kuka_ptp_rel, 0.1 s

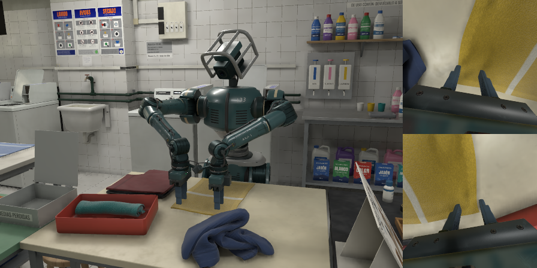R joints 97 15 -118 72 106 -68 -37, 540 -86 860, -1 0 -100, 100 -2 -1, 42. L joints 97 12 -118 69 107 -68 -37, 542 64 858, 0 0 -100, -100 -1 0, 42. Torso joints 372. Base. Camera 1731 385 1397, -93 -30 -22, -30 95 -2

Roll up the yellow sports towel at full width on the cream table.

R: PTP_REL {A1 -0.54, A2 -0.34, A3 -0.13, A4 0.23, A5 -0.48, A6 0.54, A7 0.71}
L: PTP_REL {A1 -0.72, A2 0.24, A3 -0.12, A4 -0.60, A5 -0.32, A6 0.36, A7 -0.66}
